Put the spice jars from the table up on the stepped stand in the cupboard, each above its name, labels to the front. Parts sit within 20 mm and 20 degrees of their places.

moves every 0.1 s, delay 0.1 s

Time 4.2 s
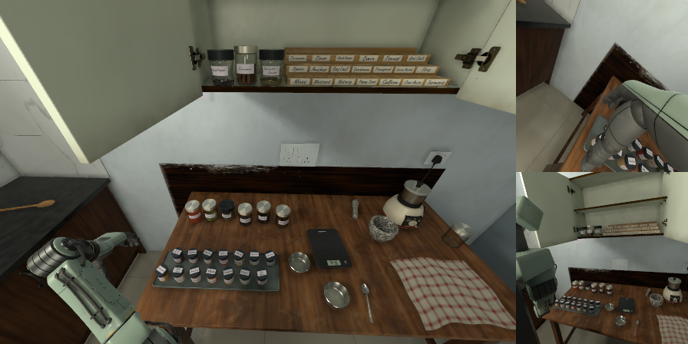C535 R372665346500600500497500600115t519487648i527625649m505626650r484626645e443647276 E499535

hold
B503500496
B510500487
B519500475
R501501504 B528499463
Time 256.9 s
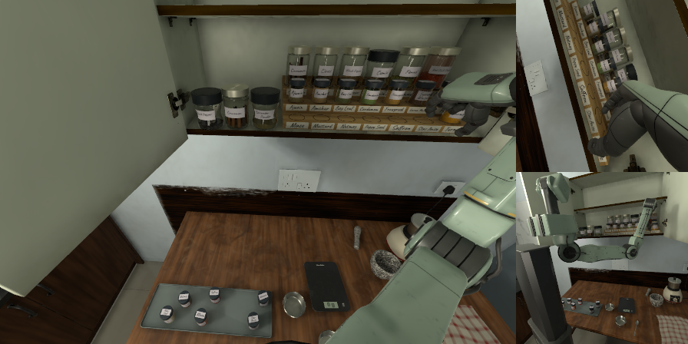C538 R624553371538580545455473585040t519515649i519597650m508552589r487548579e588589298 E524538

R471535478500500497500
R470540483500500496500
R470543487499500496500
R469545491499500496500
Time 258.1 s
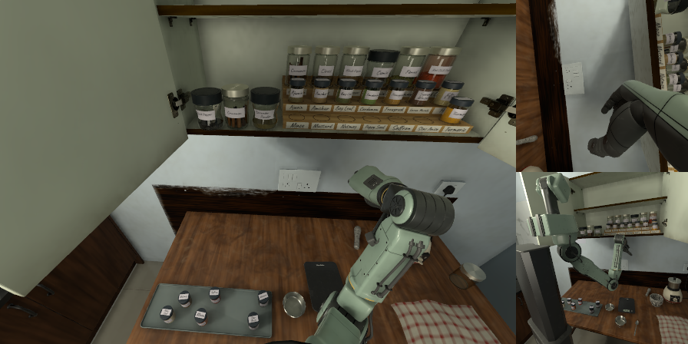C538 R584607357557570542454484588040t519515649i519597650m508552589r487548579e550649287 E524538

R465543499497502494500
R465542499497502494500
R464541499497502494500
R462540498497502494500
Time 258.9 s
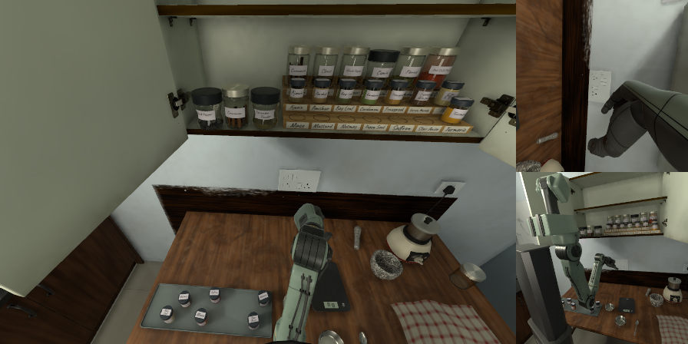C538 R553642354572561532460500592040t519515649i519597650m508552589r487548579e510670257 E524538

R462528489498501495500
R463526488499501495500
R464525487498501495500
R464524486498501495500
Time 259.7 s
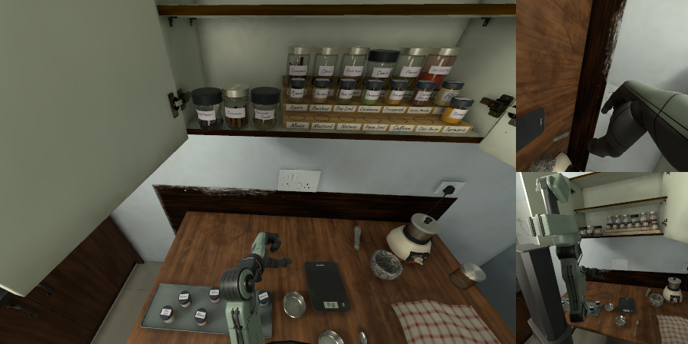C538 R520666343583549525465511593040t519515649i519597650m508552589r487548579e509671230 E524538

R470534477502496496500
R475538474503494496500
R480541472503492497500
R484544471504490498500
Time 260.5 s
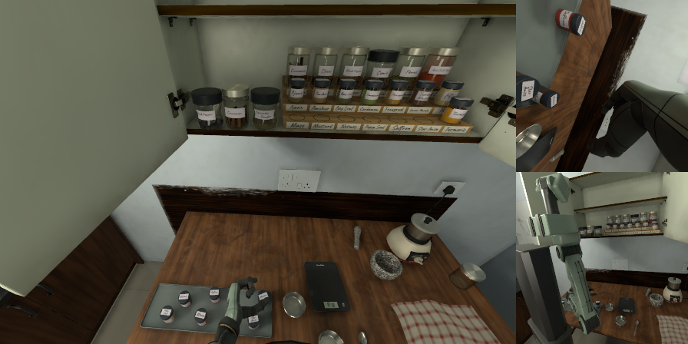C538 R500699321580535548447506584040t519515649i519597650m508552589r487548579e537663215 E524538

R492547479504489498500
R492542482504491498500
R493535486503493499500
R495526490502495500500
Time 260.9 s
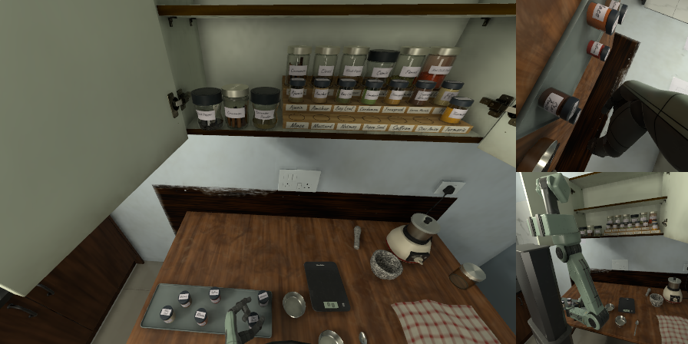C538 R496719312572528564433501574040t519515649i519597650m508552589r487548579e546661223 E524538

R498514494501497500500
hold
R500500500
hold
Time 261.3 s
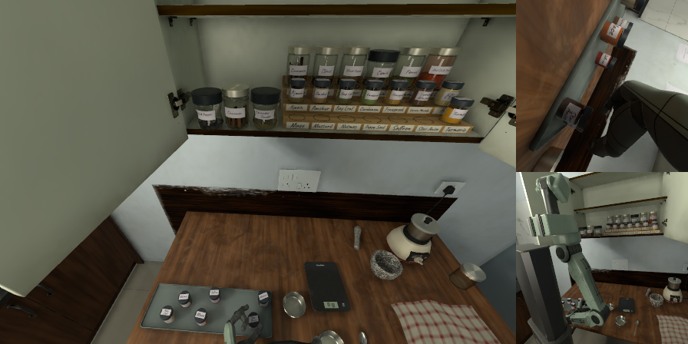C538 R494726310568526569429499571040t519515649i519597650m508552589r487548579e547661228 E524538

R500501500
R500506500500501500500
R499511500500502500500
R499515500
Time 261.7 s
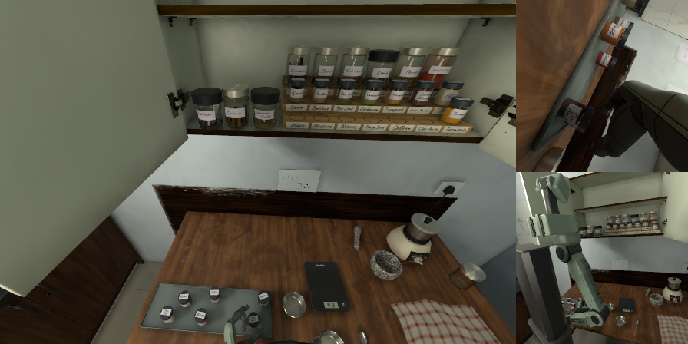C538 R494727310569526568430499571040t519515649i519597650m508552589r487548579e546662228 E524538

R499516500
R500514500
R500510500
R500505500
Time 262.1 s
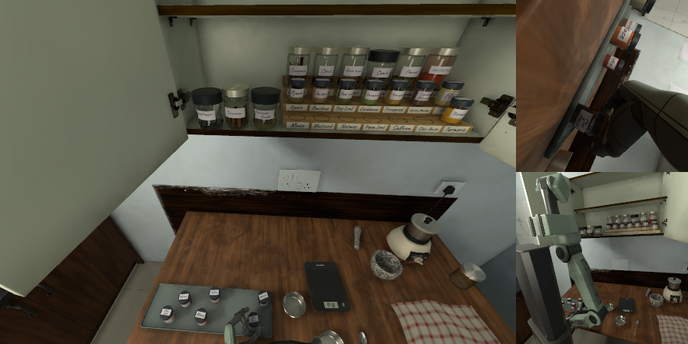C538 R494734310569526567431499572040t519515649i519597650m508552589r487548579e542664230 E524538

hold
hold
Rt500502500i500498500
Rt500506500i500494500
Rt500509500i500491500
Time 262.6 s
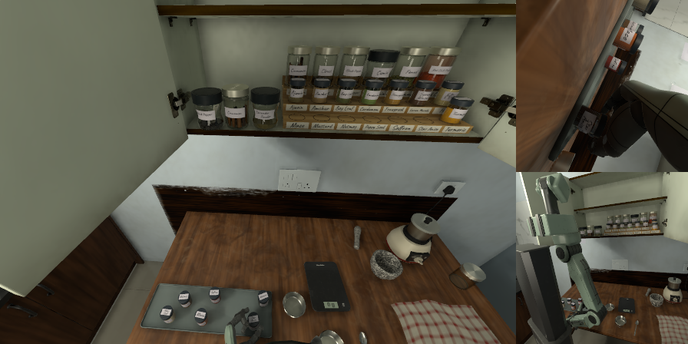C538 R494735310569526567431499572039t519516649i519596650m508552589r487548579e542664230 E524538

Rt501511500i501489500
Rt500504500i500494500
Rt500498500i500498500
Rt501514497i502483496m500500498r500500499
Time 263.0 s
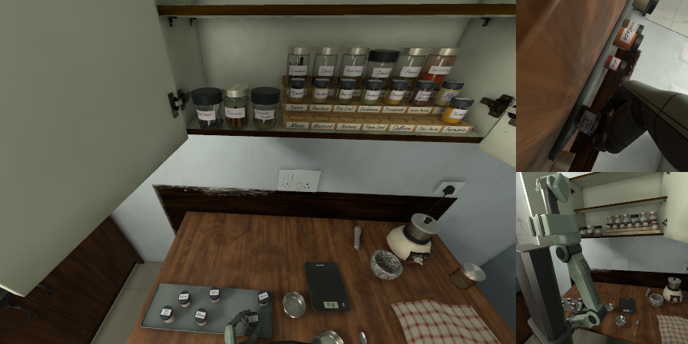C538 R494735310569526567431499572027t519524649i519588651m508552589r487548579e542664230 E524538

Rt503529492i505469491m500500496r500500496
Rt504538488i506463487
Rt503535489i505466488m500500496r500500496
Rt503534490i506465488m500500496r500500497
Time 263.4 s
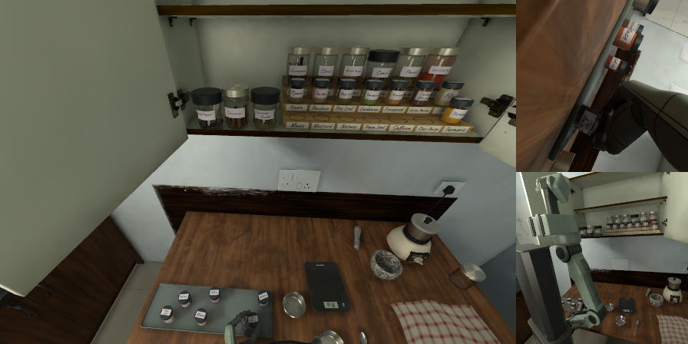C538 R494735310569526567431499572023t519526648i520585650m508552586r487548576e542664230 E524538

Rt503532491i506467489m500500496r500500497
Rt503529492i505470491m500500496r500501497
R500499500t502524494i503475493m500500496r500501497
R500492500t502521495i503477494m500500496r500501497
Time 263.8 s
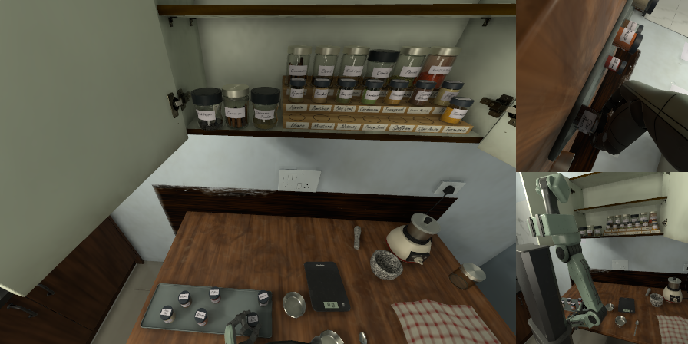C538 R494735310569526567431499572024t519526648i520585650m508553580r487549572e542664230 E524538

R501482501t502520496i503478495m500500497r500501497
R502473505500502500500t501519496i502479495m500501498
R503465509500504500500m500501498r500501498
R505461516500506500500t502520496m500501499r500502499
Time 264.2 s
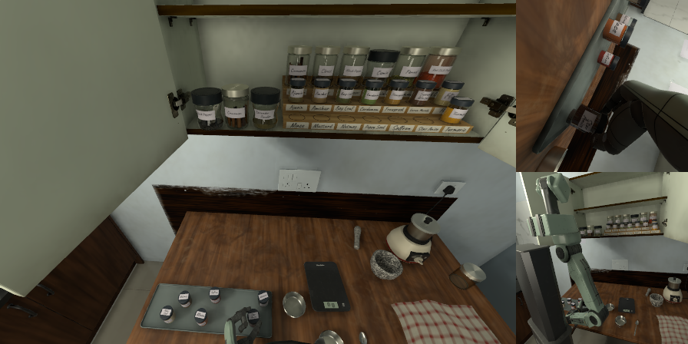C538 R495726311571527566432500573025t519525648i520585650m508553577r487550569e545662227 E524538

R507461521500507499500
R509462525500508499500
R509463528501509500500
R511464530501509500500
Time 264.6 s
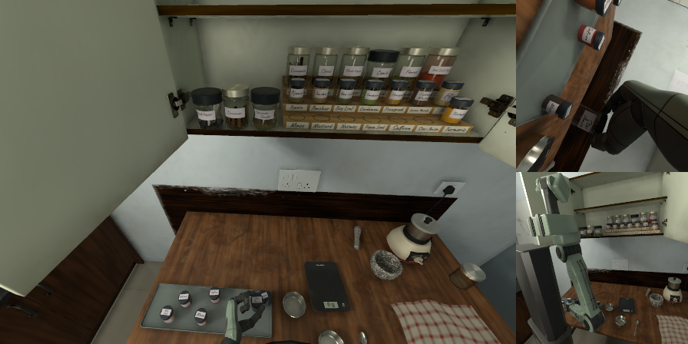C538 R499709320578527557441500581025t520525649i520585650m508554576r487552568e541662218 E524538

R512464533500510499500
R513463535500510499500
R514463535500510500500
R516463534500510500500
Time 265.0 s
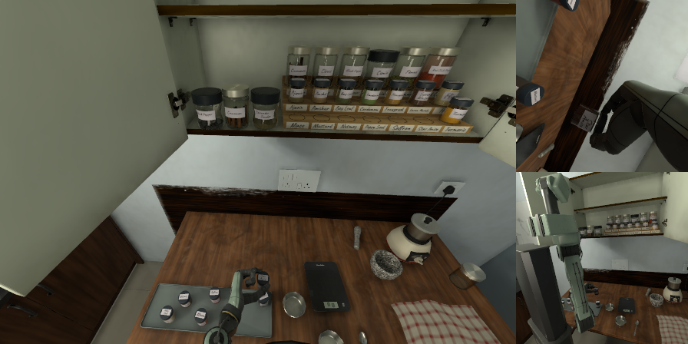C538 R505693334586527544454501589025t520525649i520585650m508554576r487552568e527666216 E524538

R517463533499509499500
R519463530500508499500
R522464525500506500500
R526465520501503500500
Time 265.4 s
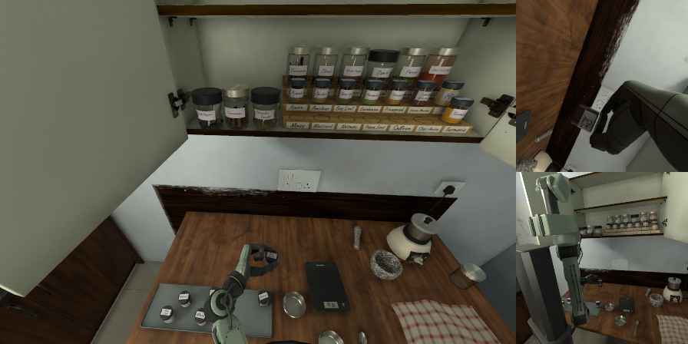C538 R513676347591527532466502594025t520525649i520585650m508554576r487552568e514670225 E524538

R530463516
R533462512
R534462510501498500500
R535463509
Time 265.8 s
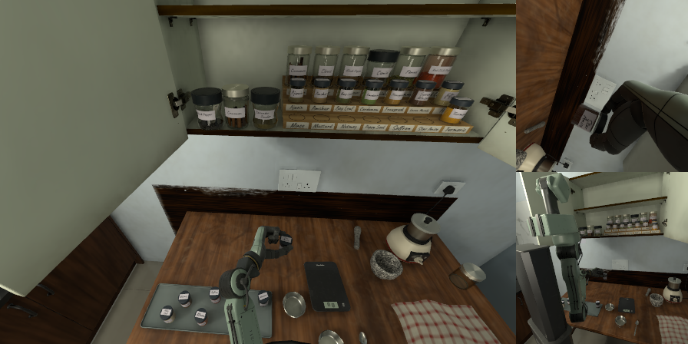C538 R527660354591527531468501595025t520525649i520585650m508554576r487552568e508671231 E524538

R536463507501498500500
R536463506501497499500t500520496i503480495
R536463506501497499500
R535462506501498500500
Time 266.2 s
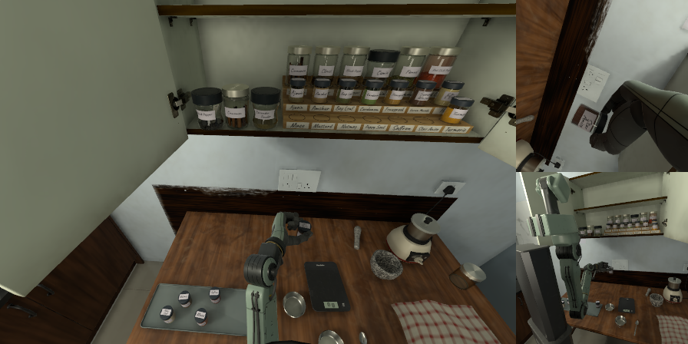C538 R543644357590526535464500593025t519525649i520585650m508554576r487552568e506671237 E524538

R535462506500498500500
R535462506500498499500
R535461505501498499500
R534460504500498500500
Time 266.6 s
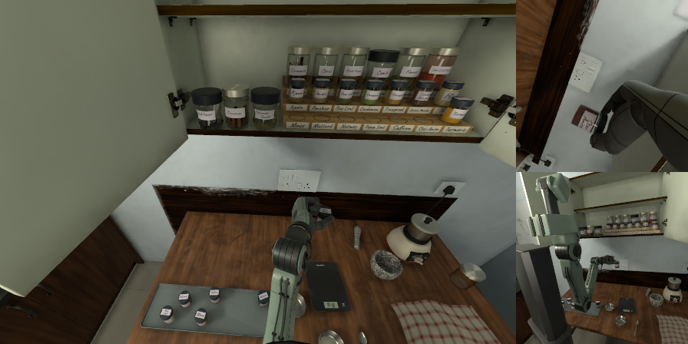C538 R559627360589526538460500592025t519525649i520585650m508554576r487552568e508671252 E524538

R532459504500498500500
R531457503500498500500
R530457502500498500500
R528456500500498500500
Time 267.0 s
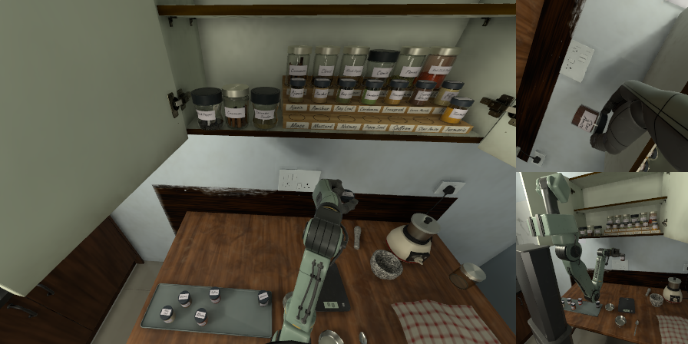C538 R573608362587526541457500590025t519525649i520585650m508554576r487552568e518666272 E524538

R527455499500498500500
R527454499500498501500
R527454499500498501500
R526454499500498500500
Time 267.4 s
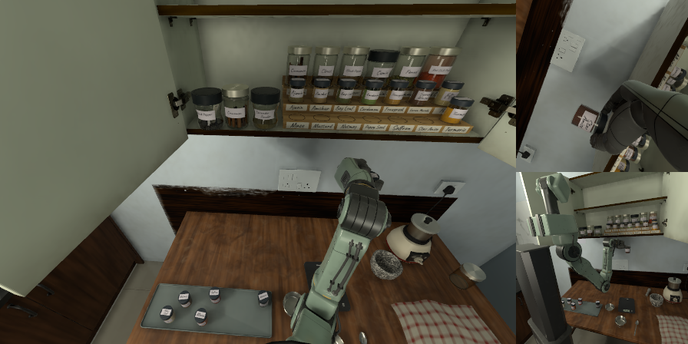C538 R585589362586526544454500589025t519525649i520585650m508554576r487552568e536653290 E524538

R525454499500498500500
R525454501
R525454503500499500500
R524456505500498500500
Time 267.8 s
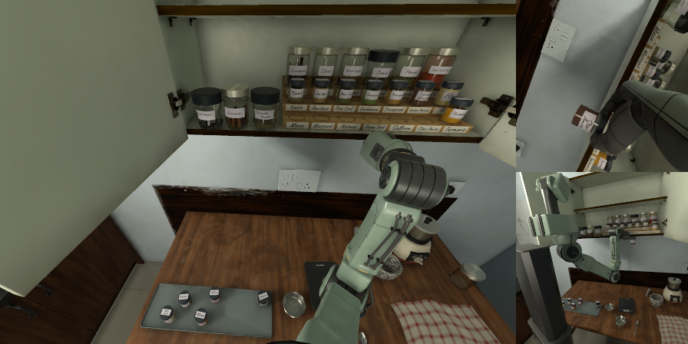C538 R596568362584527546452500588025t519525649i520585650m508554576r487552568e555636301 E524538

R523459506
R519466507
R515473508501499499500
R509483506
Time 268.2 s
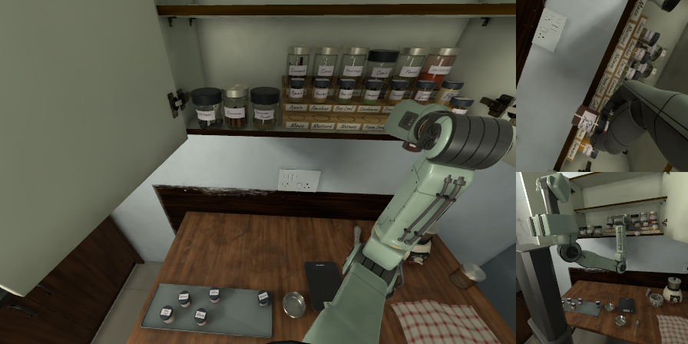C538 R605552365583527548450500587025t519525649i520585650m508554576r487552568e567618306 E524538

R504493502t502520495
R500498500500500500500
hold
Rt503523495i504477494
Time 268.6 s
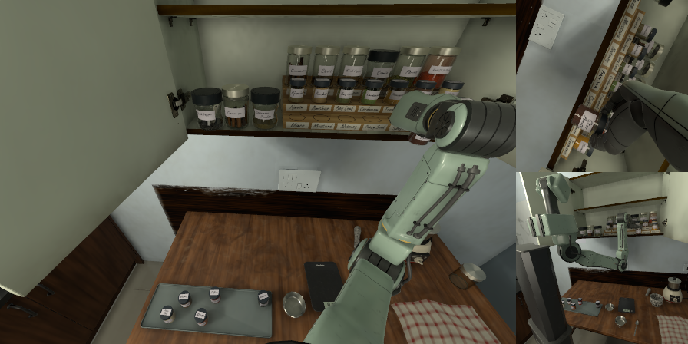C538 R607549366583527549450500586025t519525648i520585650m508554576r487552568e570614306 E524538

R504494503t503526494i504474493
R510485509
R517478516500499500500
R522475522
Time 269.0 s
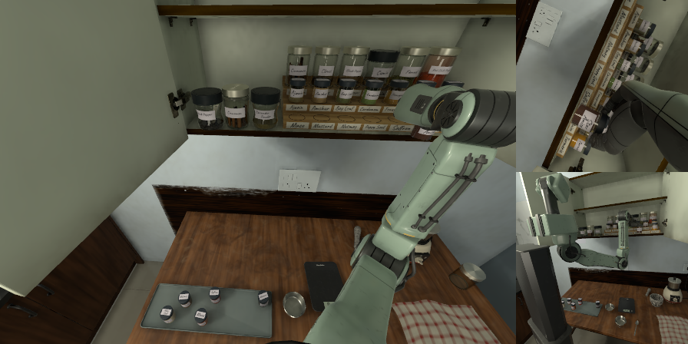C538 R610544369583527549449500586025t519525648i520585650m508554576r487552568e571611307 E524538

R523477526
R521482529501499499500
R518491528t502524494i504476493
R515499525
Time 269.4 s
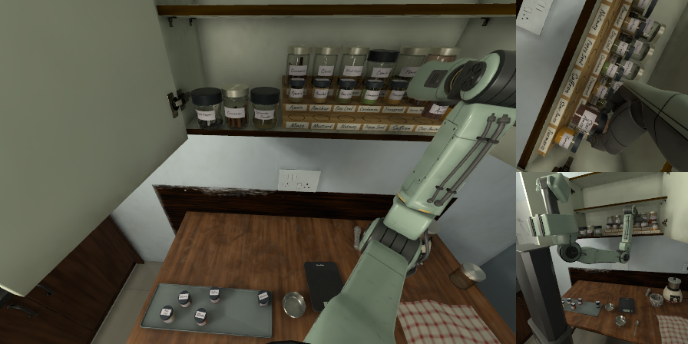C538 R620536381583527550448500586025t519525648i520585650m508554576r487552568e574599311 E524538

R512507521501499500500
R509514517t502526494i504475493
R506518511
R502517505t502527494i503474493
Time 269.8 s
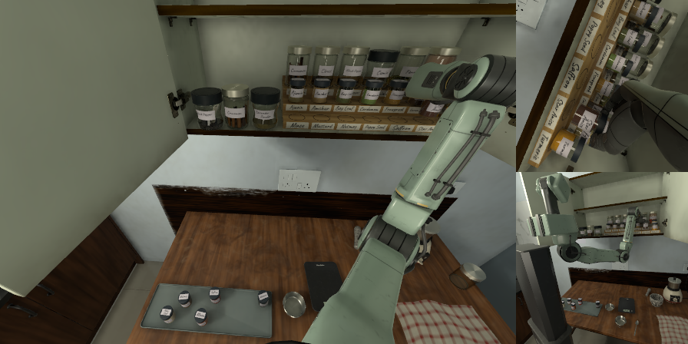C538 R625540390582527550448500585025t519525648i520585650m508554576r487552568e573598312 E524538

R500511501
hold
Rt502524494i504475493
Rt502523495i504477494
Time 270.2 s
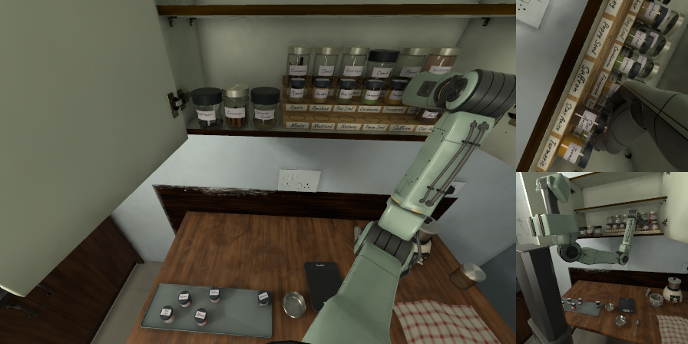C538 R625544390582526551448500585025t519526648i520585650m508554576r487552568e572602311 E524538

Rt502520496i503479495
Rt501510498i501490498
Rt500501500i499500500
Rt500499500
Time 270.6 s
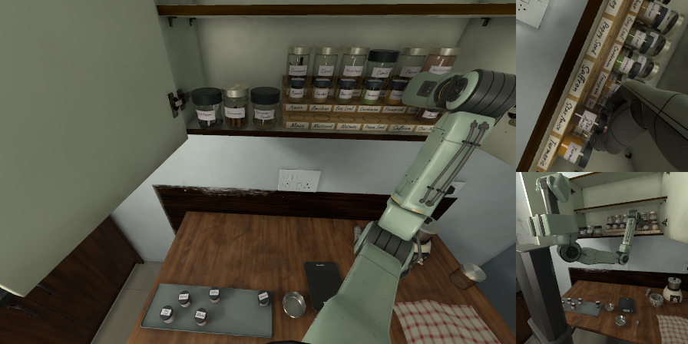C538 R625544390582526551448499585026t519525648i520585650m508554576r487552568e572602311 E524538

Ri500501500
hold
Rt500499500i500501500
Rt500495500i500505500m500500501r500499501
Rt500491500i500510500m500499506r500498505
Rm500498509r500499506
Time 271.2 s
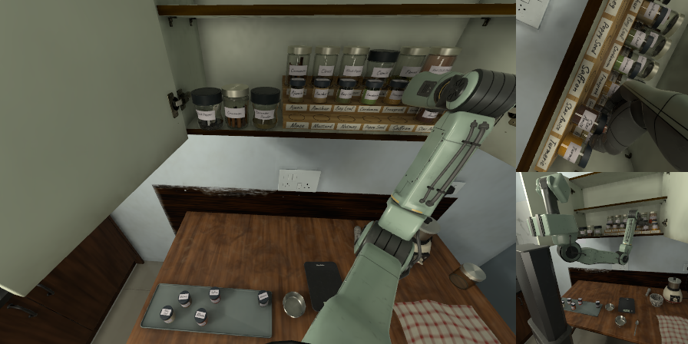C538 R625544390582526551448499585030t519522649i519589650m508554576r487552568e572602311 E524538

Rt500496500i500504500m500498509r500499506
Rm500500507r500499506
Rm500501505r500498505
Rt500501500r500499504
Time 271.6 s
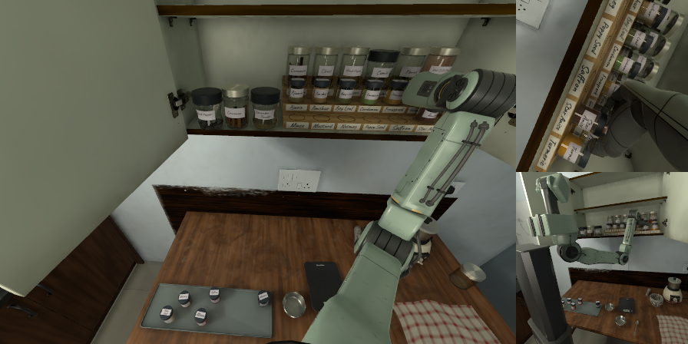C538 R625544390582526551448499585040t519515649i519597650m508551586r487550575e572602311 E524538

hold
hold
R493500496
R486501491
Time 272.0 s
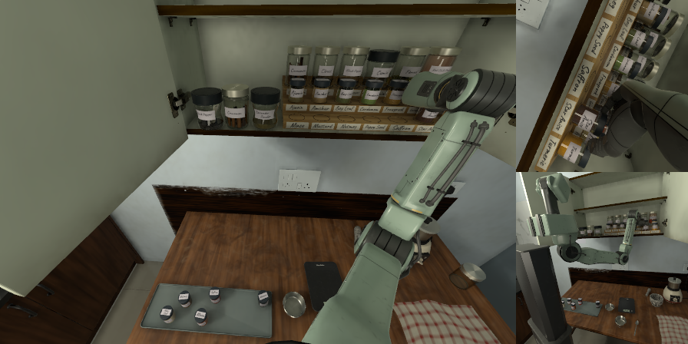C538 R625544390582526551448499585040t519516649i519597650m508553589r487549579e572602311 E524538

R480503484
R476505478500499500500
R472509471500498501500
R471515465500498501500
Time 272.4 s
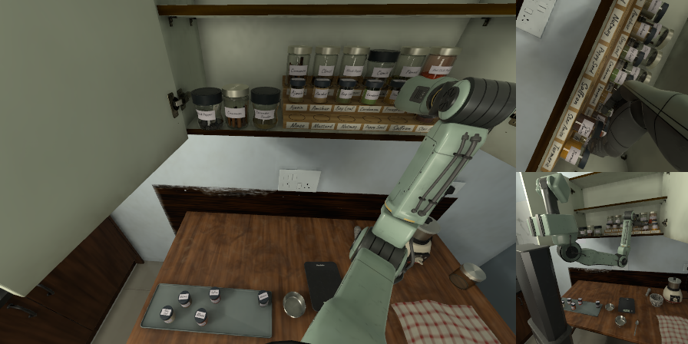C538 R615545382582526552447499585040t519516649i519597650m508553589r487549579e570607310 E524538

R472522464500497501500
R473528466500497502500
R475533472500497502500
R475538478499497501500
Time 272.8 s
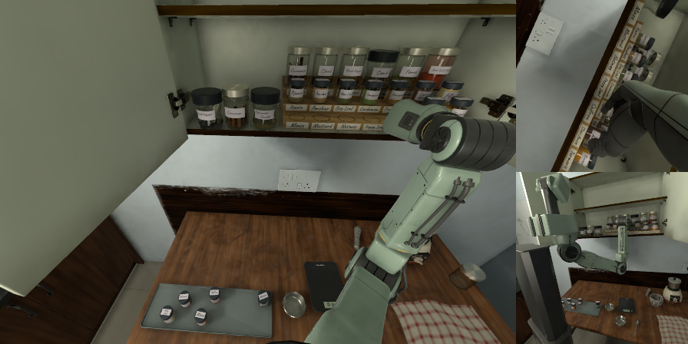C538 R603555367579526555443497582040t519516649i519597650m508553589r487549579e568619304 E524538

R475543485499497501500
R475545491499497501500
R475546495
R474547498499498501500
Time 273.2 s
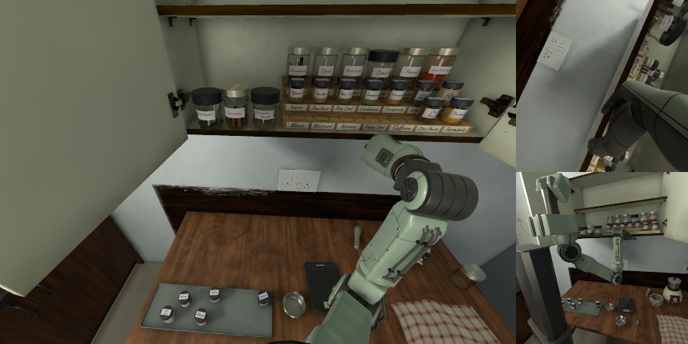C538 R592574361576527559440498580040t519516649i519597650m508553589r487549579e560637295 E524538

R474547500499497501500
R474546501499497500500
R474545502499498500500
R473545502499498501500
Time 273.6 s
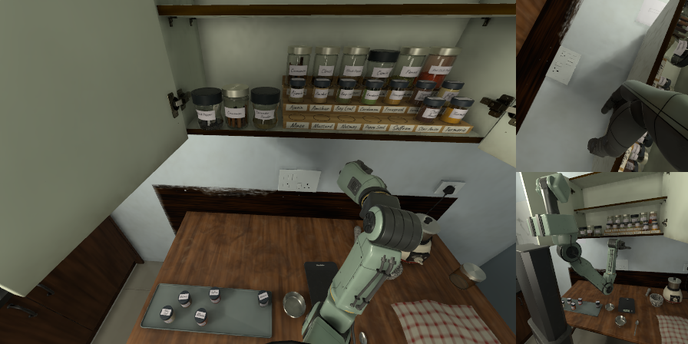C538 R580595361574528561437498578040t519516649i519597650m508553589r487549579e543654284 E524538

R471544502499497501500
R471543502499497500500
R470542502498498500500
R468542501498498501500
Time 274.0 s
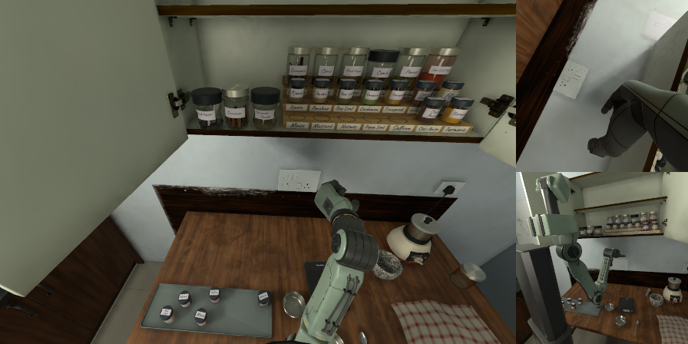C538 R568614362572530563434499575040t519516649i519597650m508553589r487549579e525665270 E524538

R465540500498498501500
R464538498498498500500
R462536497497498500500
R461534495497498501500
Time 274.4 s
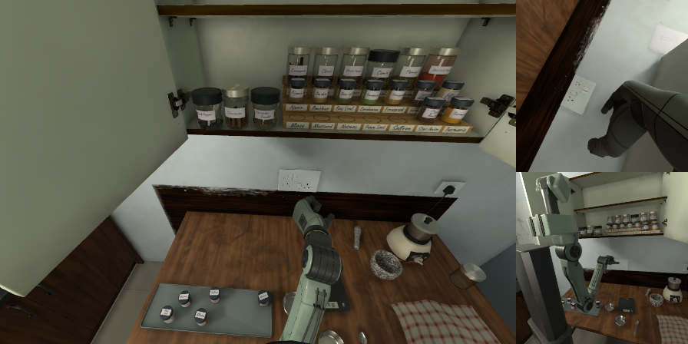C538 R552631362570532564433501574040t519516649i519597650m508553589r487549579e511670253 E524538

R459532494496498501500
R458530494496499501500
R457528494496499501500
R456528493495498501500
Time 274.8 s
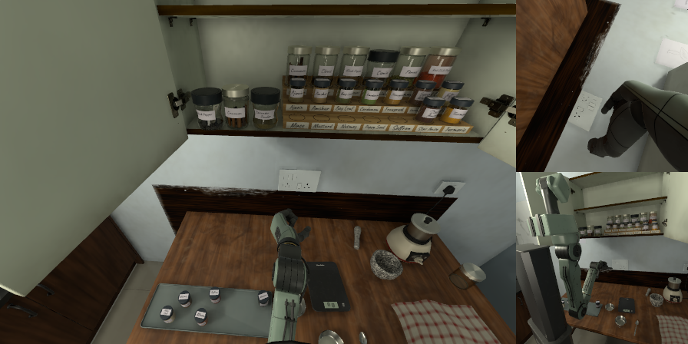C538 R534646359569536563432505573040t519516649i519597650m508553589r487549579e505671238 E524538

R456528493495498501500
R456527493495499502500
R456527493495499502500
R456527493495499501500
